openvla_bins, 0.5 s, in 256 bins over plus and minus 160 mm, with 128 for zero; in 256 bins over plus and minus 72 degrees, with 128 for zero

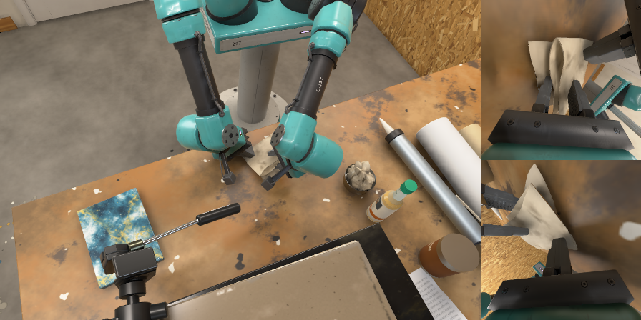R 22 -27 913, 65 20 73, -72 48 50, 0. L 103 -7 889, -36 1 93, -46 -87 -16, 30. Camera 804, 6 -48 -88

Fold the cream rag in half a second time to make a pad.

126 124 122 128 131 132 41 135 130 103 114 136 123 81
